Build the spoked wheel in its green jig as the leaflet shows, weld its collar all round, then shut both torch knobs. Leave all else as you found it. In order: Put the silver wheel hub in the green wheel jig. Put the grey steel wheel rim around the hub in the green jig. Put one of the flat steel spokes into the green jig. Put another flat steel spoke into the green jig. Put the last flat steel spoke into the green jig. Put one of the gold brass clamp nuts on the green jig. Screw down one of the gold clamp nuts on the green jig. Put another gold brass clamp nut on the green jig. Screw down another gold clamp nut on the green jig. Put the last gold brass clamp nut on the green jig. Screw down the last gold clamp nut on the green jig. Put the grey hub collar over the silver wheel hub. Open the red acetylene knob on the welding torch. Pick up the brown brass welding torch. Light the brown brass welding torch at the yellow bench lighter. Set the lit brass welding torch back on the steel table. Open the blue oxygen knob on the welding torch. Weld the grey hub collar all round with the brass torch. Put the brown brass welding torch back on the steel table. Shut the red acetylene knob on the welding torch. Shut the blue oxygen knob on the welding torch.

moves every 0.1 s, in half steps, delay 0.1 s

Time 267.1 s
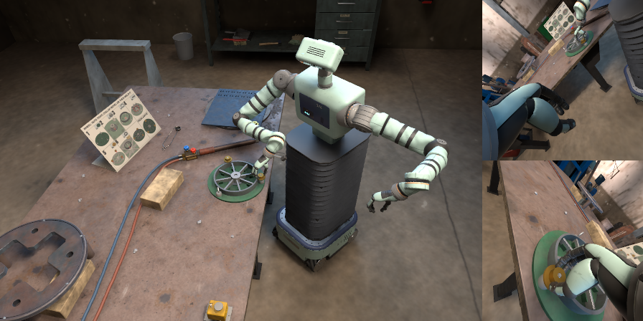C543 R505830578500600500414500449026t512519604i521557605m505559605e478786651 L615785477500600500598500481019t513476604i518444606m503445605e680755526

R499498502500396500500t501494500i499509500e448414554
R499498502500394500500t501497500
R502498501501394498500i499502500m500503501
R502496501501396498500i500499501m500501501
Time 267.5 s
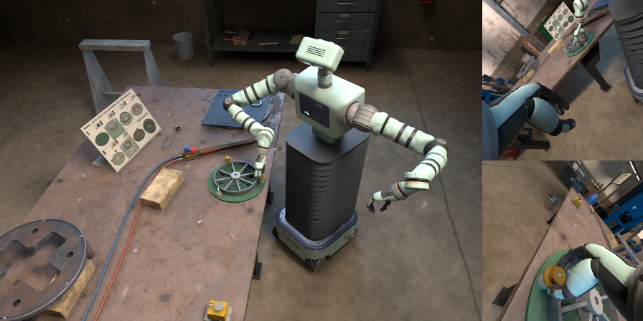C543 R505831578499600501475501403037t512514604i520565605m505564605e469768661 L615785477500600500598500481019t513476604i518444606m503445605e680755526

R501496503499396497500t500501500m500499500e476398479
R501494503498408496500t500502500i500500501m500499500
R497494501498430496500t500506499i500498499m500497499e495394429
R496494499500444500500t500508499i500497499m500496499e503428439
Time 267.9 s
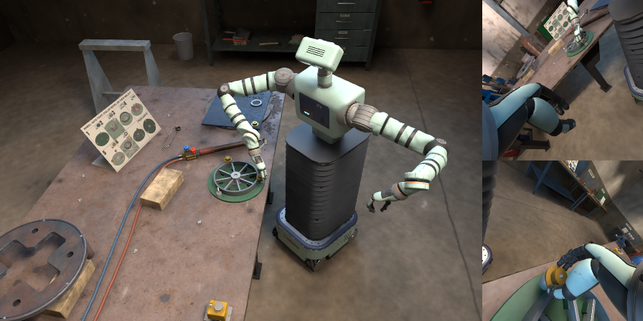C543 R506831578500600500545500411036t513516604i520564606m505564605e465747652 L615785477500600500598500481019t513476604i518444606m503445605e680755526

R494494498501446503500t500499500i500499499m500499500e503498478
R499496502500430500500t500497501i500501500m500501501
R502498504499410497500t500495501
R503498502499398497500t500498501
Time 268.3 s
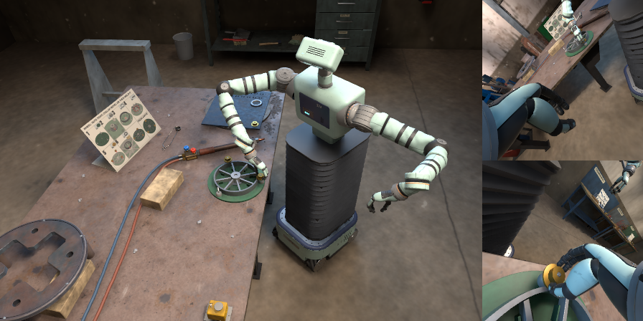C543 R505831578499600500583501444033t513516604i520563605m505562605e466752649 L615785477500600500598500481019t513476604i518444606m503445605e680755526

R503498502501396498500e519528433
R502496501502398501500
R502496501502398501500
R501498503502396501500e533502416
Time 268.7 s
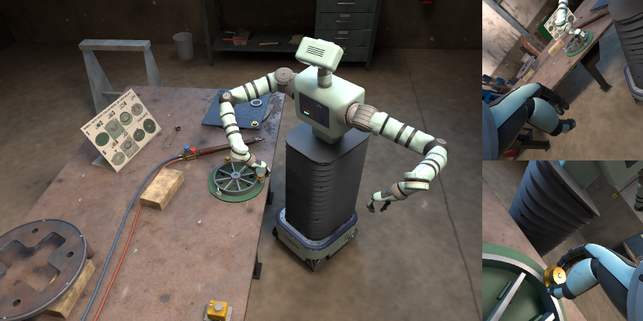C543 R505830578501600500598500519035t513515605i520563605m505563606e471757634 L615785477500600500598500481019t513476604i518444606m503445605e680755526

R498498503501396503500
R498498503501398503500
R501496503501398503500
R501496503501396503500e533490448
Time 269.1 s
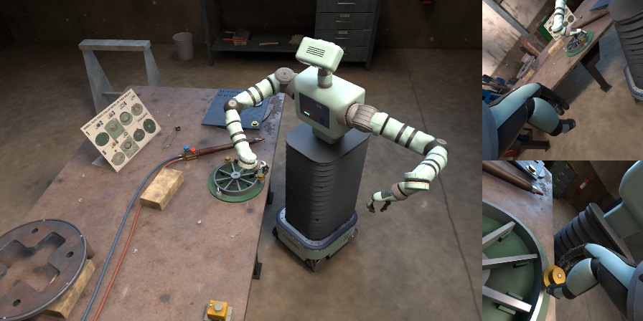C543 R505831579501600500556499583035t513515605i520563605m505563606e478757619 L615785477500600500598500481019t513476604i518444606m503445605e680755526

R499498502501396503500
R497498501498398503500
R498498503498398503500e513494480
R498496503501396503500
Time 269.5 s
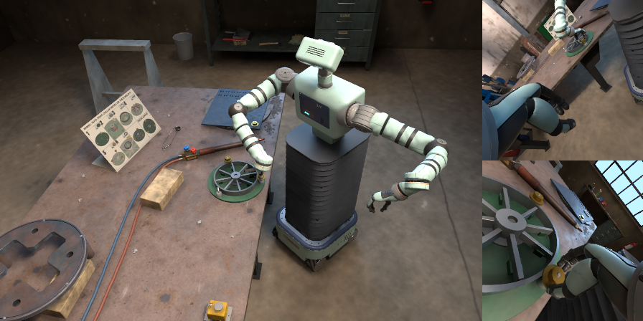C543 R505831578501600500480500598035t513515605i520563605m505563606e482755613 L615785477500600500598500481019t513476604i518444606m503445605e680755526

R497496501501396503500
R499498502499398502500
R499498502497402501500t500503500i500499501m500498500
R500498500497428501500t500506500i500493501m500492500
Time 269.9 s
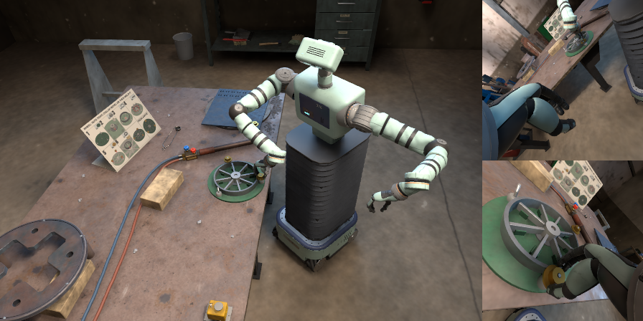C543 R505830578501600500411500546035t513516605i520563605m505563606e480759617 L615785477500600500598500481019t513476604i518444606m503445605e680755526

R501498503499464502500t500507500i500489500m500489500
R501498503499486502500t500506500i500493500m500499500
Rt500504499i500496499m500497498
Rt501517495i499490497m500491496
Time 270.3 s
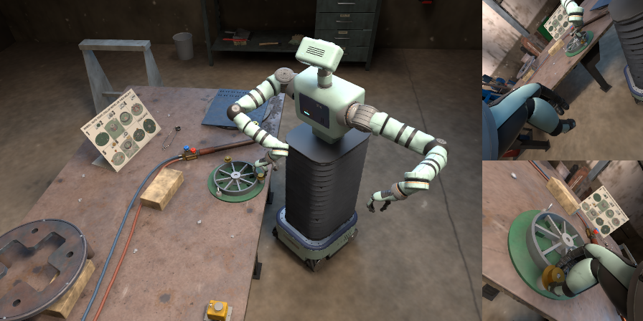C543 R505830579500600500404500529027t513519605i520559606m505560606e478761619 L615785477500600500598500481019t513476604i518444606m503445605e680755526

hold
R499498502500502500500t501514496
R498498503500514500500t501514496
R499498504500530500500t501515496i498492498m500494498
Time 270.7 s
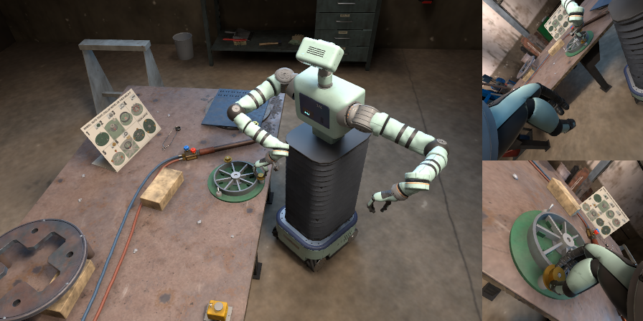C543 R505830578500600500405500531021t513522604i521555605m505556605e479760619 L615785477500600500598500481019t513476604i518444606m503445605e680755526

R501498503500556500500t502517495m500493498
R501498503500584500500t502518495i498492498e517478471
R499498504500598500500t502519494i498491497
R501498506500602500500t503520494m499492497
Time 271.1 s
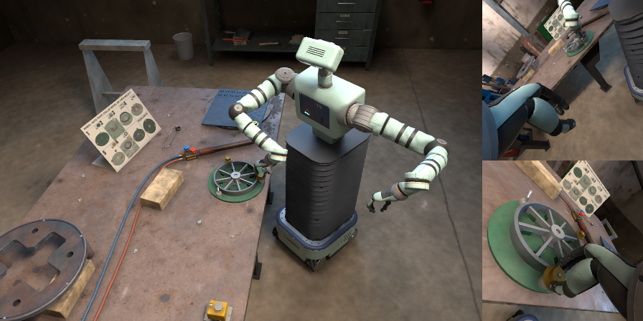C543 R505830578500600500432500574021t512522604i520555605m506556605e482756613 L615785477500600500598500481019t513476604i518444606m503445605e680755526

R502498504500602500500t503521493i498490497
R501498503500600500500t503522493m499491497
R502498504498600499500t502523492i499489496
R502498504498600499500
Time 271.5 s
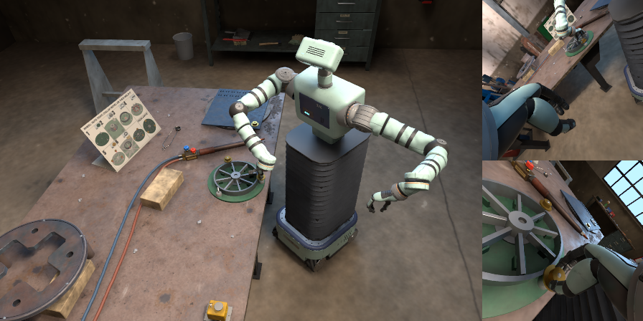C543 R505830578500600500504500600020t513522604i520555605m505555605e481754614 L615785477500600500598500481019t513476604i518444606m503445605e680755526

R501498503500600500500t502525491i498488496m500490496
R501498503500602500500
R502498504498600499500t503527490i498488496m500489495
R501498503498600499500e467504567
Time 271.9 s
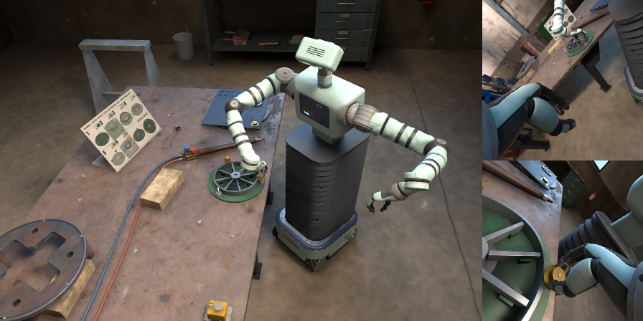C543 R505831578500600500574500567020t513522604i520555605m505555605e474755625 L615785477500600500598500481019t513476604i518444606m503445605e680755526

R502498501498600499500t503529488i498487496m500489495
R502498501500600500500
R501498503498600499500t503530487i497486495m500487494e475490572
R501498503498600499500t503526490i498488496m500489495
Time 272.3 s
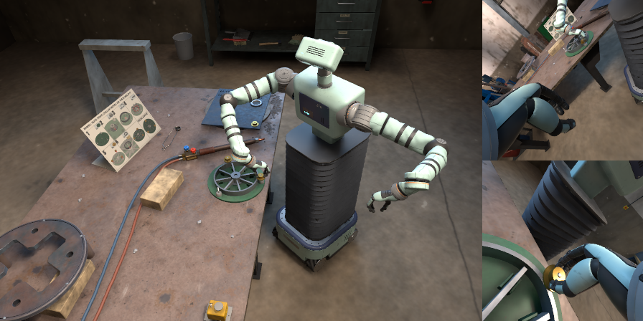C543 R505831578499600501600501496020t513522604i521554605m505555605e468754642 L615785477500600500598500481019t513476604i518444606m503445605e680755526

R500498500500600500500t501511497i499495498m500495498
R500500500499598502500t500499500i500501500m499500500e491442523
R501498503497560501500t500499500i500501500m499501500
R501498503497510498500t500499500i500502500m500502500
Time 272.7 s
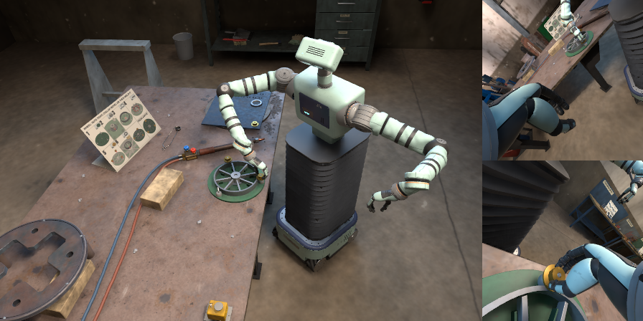C543 R505831578499600501572501430022t513521604i521555605m505556605e465744648 L615785478500600500598500481019t513476604i518444606m503445605e680755526

R499500502500462500500t500499500i500502500m500502500
R501498503500422500500t500496500i500505500m500504500
R502498504499402497500t499494499i499508500m500505500e512544457
R503498502498398499500t499495499
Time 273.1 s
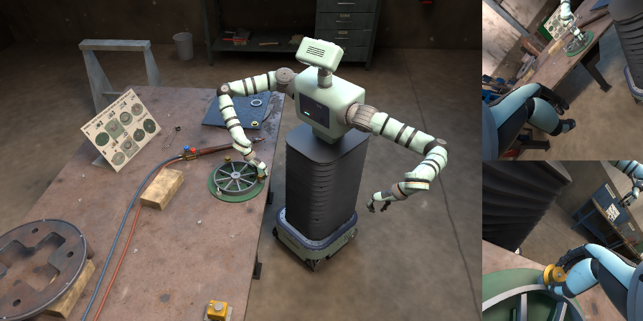C543 R505831578500600500592500460028t513518605i521558605m505559605e467753645 L615785477500600500598500481019t513476604i518444606m503445605e680755526

R503498502500398500500t500498500
R503496502502398501500i500501501m501502501
R502496501500398500500t500501501e534500414
R501496503500398500500i500499500
